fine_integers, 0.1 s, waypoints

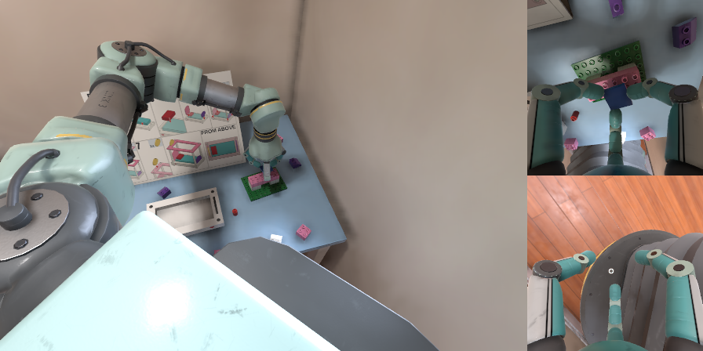R -93 -237 426, -54 12 -84, 23 97 -1, 60, tips 0 -38 147, 33 19 147, -33 19 147. L 471 297 855, 1 0 -100, 93 -37 1, 33, tips 0 25 132, 21 -12 132, -21 -12 132. Base. Head 34 54. Camera 84 42 1460, 49 33 -81, 56 -83 0
-9293,-23681,42579,-2940,-25441,-736,5985,0,-3763,14680,3301,1900,14679,-3298,1898,14678,47133,29675,85473,25976,17532,58,3323,0,2507,13202,2133,-1191,13214,-2142,-1160,13234,0,0,0,5933,9397

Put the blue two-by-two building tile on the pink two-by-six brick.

-9321,-23738,42612,-2902,-25339,-768,5918,0,-3899,14664,3310,1860,14692,-3311,1860,14691,47576,29732,83673,26622,16517,125,1912,0,2301,13113,1693,-962,13012,-1672,-947,13017,-6,0,-3,5889,9390
